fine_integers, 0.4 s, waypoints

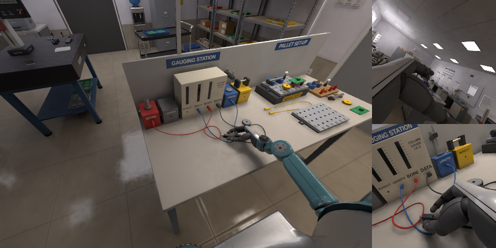R 467 -395 21, 52 71 -47, 80 -59 -1, 12, tips 15 28 124, 15 66 125, 7 44 74. L 142 417 633, 99 12 -4, 10 -92 -37, 96, tips 15 12 123, 21 -106 124, 4 -106 125. Base. Head -22 45. Camera 134 -31 543, 66 -27 -71, -38 -93 0
46655,-39509,2077,-21007,-10514,-12589,1162,1514,2821,12435,1496,6615,12489,650,4351,7378,14228,41677,63324,-20330,2646,-19021,9600,1513,1195,12310,2122,-10563,12425,409,-10616,12531,0,0,0,-3882,7840

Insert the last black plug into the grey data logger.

46655,-39509,1275,-21020,-10518,-12578,1069,1514,2977,12435,1486,6554,12485,638,4288,7394,14291,41681,63393,-20385,2643,-18981,9600,1512,1192,12311,2122,-10561,12426,409,-10614,12531,0,87,0,-3879,7840
